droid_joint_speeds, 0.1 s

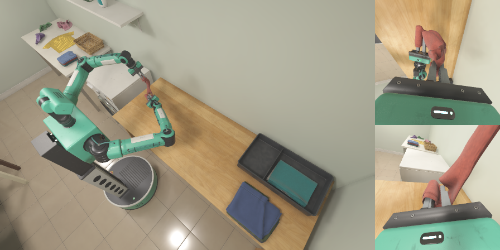R joints 78 33 -100 95 -1 9 51, 640 55 239, 27 93 -24, 89 -15 42, 16. L joints 103 31 -85 89 99 -79 135, 665 67 439, 22 -32 -92, 93 -20 30, 7. Torso joints 713. Base. Camera 143 -981 1415, 35 41 -84, 66 -75 -8

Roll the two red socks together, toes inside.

[-0.06, 0.02, 0.04, 0.02, 0.29, -0.05, 0.30, 0.85, -0.04, -0.02, -0.01, 0.01, -0.03, 0.02, -0.03, 0.93, 0.000, 0.000, 0.000, 0.00]
